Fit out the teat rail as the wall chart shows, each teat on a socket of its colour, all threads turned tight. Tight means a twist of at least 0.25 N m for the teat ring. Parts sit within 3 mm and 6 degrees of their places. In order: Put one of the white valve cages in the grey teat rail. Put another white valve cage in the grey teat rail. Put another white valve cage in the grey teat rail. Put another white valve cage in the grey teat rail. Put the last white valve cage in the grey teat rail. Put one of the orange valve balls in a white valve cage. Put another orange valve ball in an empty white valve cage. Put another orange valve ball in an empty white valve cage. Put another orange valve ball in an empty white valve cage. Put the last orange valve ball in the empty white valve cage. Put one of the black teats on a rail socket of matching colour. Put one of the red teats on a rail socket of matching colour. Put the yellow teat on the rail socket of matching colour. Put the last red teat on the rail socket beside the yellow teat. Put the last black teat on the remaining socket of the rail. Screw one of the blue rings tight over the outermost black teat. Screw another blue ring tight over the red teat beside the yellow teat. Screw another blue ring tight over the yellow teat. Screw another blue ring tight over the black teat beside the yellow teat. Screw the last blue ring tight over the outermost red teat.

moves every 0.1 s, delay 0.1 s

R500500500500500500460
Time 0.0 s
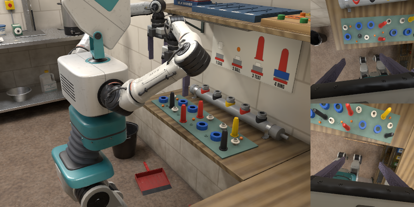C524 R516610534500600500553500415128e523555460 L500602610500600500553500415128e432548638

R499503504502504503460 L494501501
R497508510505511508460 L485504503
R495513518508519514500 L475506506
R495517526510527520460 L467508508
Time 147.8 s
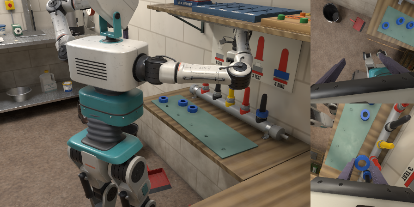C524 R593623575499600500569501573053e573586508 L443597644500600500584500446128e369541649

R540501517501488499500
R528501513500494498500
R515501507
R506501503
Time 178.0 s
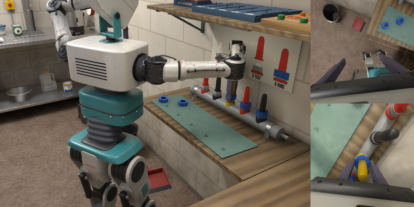C524 R596651605500600500568500574053e575587533 L443597644500600500584500446128e369541649

R500501501500559500500e500500500
R500501501500559500500
R500501501500559500500
R500501501500560500500e500500500
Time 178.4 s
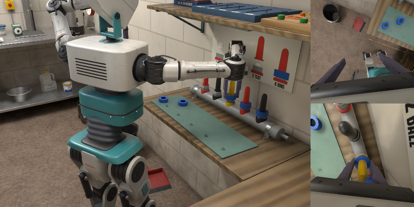C524 R596651605500600500600500494053e575588533 L443597644500600500584500446128e369541649

R500501501500560500500
R500501501500559500500
R500501501500559500500e500499500
R500501501500559500500
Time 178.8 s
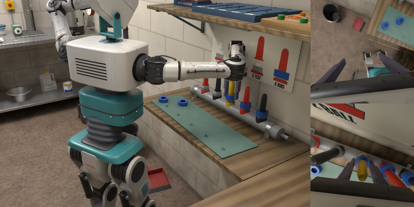C524 R596651605500600500557500418053e575588533 L443597644500600500584500446128e369541649

R500501501500559500500
R501501501500559500500
R501501501500559500500e500499501
R501501500500560500500
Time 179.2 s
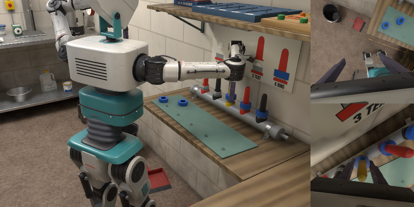C524 R596651605500600500472500404053e575589534 L443596644500600500584500446128e369541649

R501501500501560500500
R500501500500559500500e500499499
R500501500500555500511
R500501500500536500500
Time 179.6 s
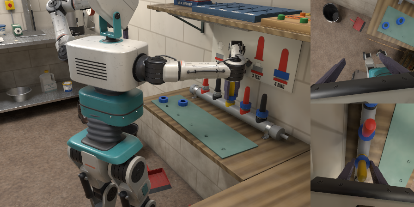C524 R596651605500600500408500462053e575588534 L443596644500600500584500446128e369541649

R500501500500511500500
R500500500500479500500
R500499500500454500500
R500500500500443500500
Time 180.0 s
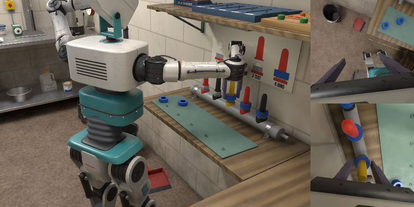C524 R596651605500600500402500479064e575588534 L443597644500600500584500446128e369541649

R500500500500441500500e500498498
R500500500500441500500
R501499500500441500500
R500500500500440500500e500499499
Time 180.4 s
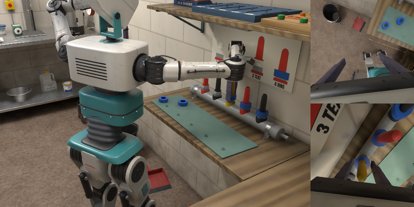C524 R596651605500600500454500411064e575588533 L443597644500600500584500446128e369541649

R500500500500440500500
R500500500500441500500
R500501500499441500500e500498501
R500500500500441500500
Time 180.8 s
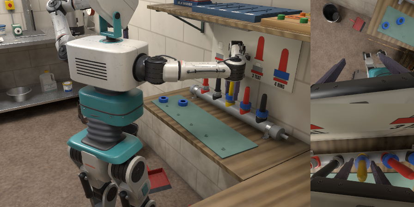C524 R596651605500600500541500409064e575588533 L443597644500600500584500446128e369541649

R500500500500441500500
R500500500500441500500
R500500500500441500500e500498500
R500500500500441499500
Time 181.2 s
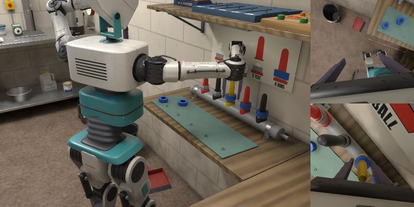C524 R596651605500600500597500475064e575588533 L443596644500600500584500446128e369541649

R500500500500441499500
R500500500500441500500
R500500500500444500482e501497501
R500500500500464500500
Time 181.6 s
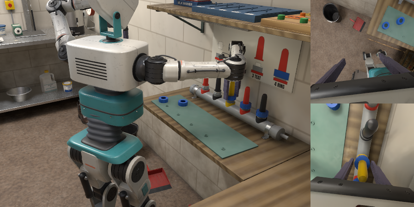C524 R596651605500600500580500560064e575588533 L443597644500600500584500446128e369541649

R500499500500489500500
R500500500500521500500
R500501500500547500500
R500501500500557500500
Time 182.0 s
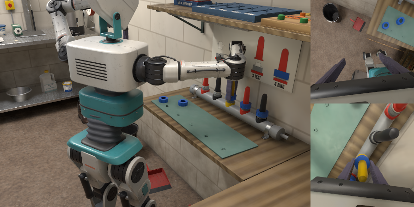C524 R596651605500600500568500573053e575587533 L443596644500600500584500446128e369542649

R500501500500559500500
R500501500500560500500e500499500
R500501500500559500500
R500501500500559500500
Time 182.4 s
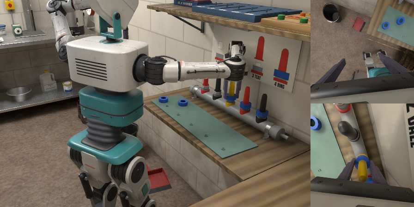C524 R596651605500600500600500494053e575588533 L443596644500600500584500446128e369541649

R500501500500560500500e500501500
R500501500500559500500
R500500500500559500500
R500500500500560501500e500500500
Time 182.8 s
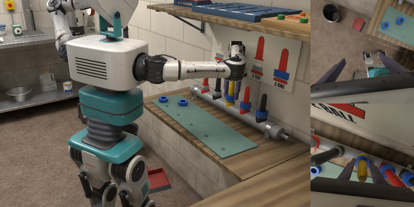C524 R596651605500600500558500418053e575588533 L443596644500600500584500446128e369541649

R500500500500559501500
R500500500500559500500
R500500501500559500500e500498500
R500500501500560500500
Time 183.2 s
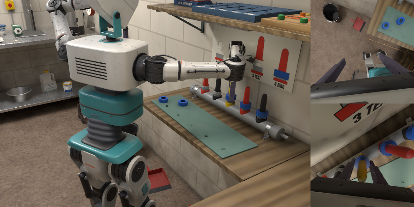C524 R596651605500600500472500404053e575589533 L443597644500600500584500446128e369541649

R500500501500560500500
R500500500500559500500
R500500500500555500511e500499499
R500500501500536500500
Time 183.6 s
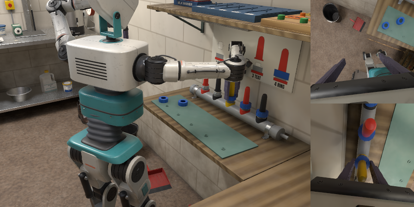C524 R596652605500600500407500462053e575589533 L443596644500600500584500446128e369541649

R500500501500511500500
R500501500500479500500
R500501499500454500500
R500500499500443500500
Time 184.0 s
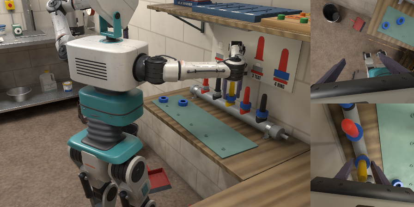C524 R596652606500600500402500479064e575588534 L443597644500600500584500446128e369541649

R500499500500441500500e500497498
R500500500500440500500
R500500500500440500500
R500500500500441500500
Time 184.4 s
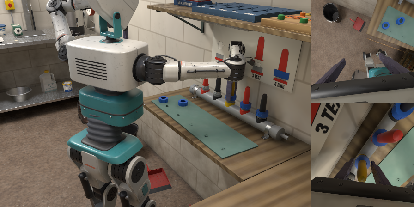C524 R596652606500600500454500411064e575588533 L443597644500600500584500446128e369541649

R500500500500441500500e500499500
R500500500500441500500
R501500500500441500500
R500501500499441500500e500498502
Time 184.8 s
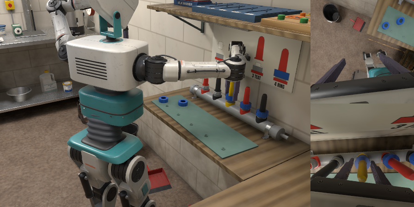C524 R596651606500600501541501409064e575588533 L443596644500600500584500446128e369541649

R500500500500441500500
R500499500500441500500
R500500500500441499500
R500500500500440499500e500498498
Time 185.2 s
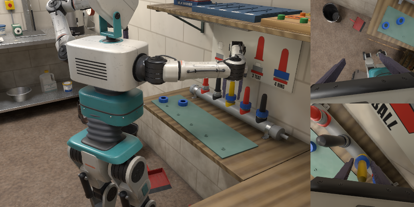C524 R596652605500600500597500475064e575588534 L443597644500600500584500446128e369541649

R500500500500440500500
R500500500500441500500
R500501500500445500483
R500500500500464500500
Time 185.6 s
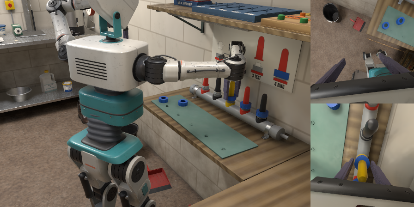C524 R596652606500600500580500560064e575588533 L443597644500600500584500446128e369541649

R500500500500485500500
hold
hold
hold
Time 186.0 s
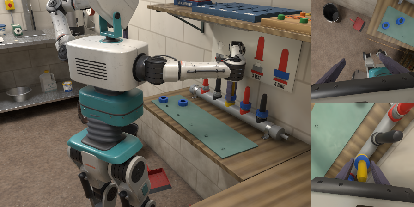C524 R596652605500600500556500583052e575588533 L443597644500600500584500446128e369541649

hold
R501500500500500500494
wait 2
R501500500500525500500e500497499
R500500500500550500500
R500500500500559500500
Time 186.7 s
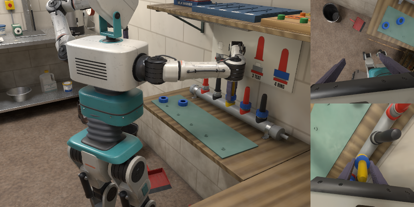C524 R596652605500600500567500574052e575588533 L443596644500600500584500446128e369541649

R500500500500559500500e500500499
R500500500500559500500
R500500500500560500500
R500500500500559500500e500500500
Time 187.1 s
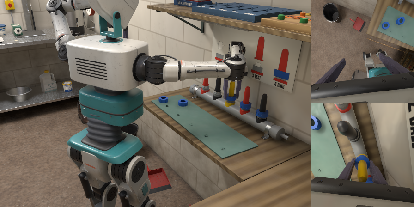C524 R596652605500600500600500506052e575588533 L443597644500600500584500446128e369541649

R500500501500559500500
R500500501500559500500
R500500501500559500500e500500500
R500500501500560500500
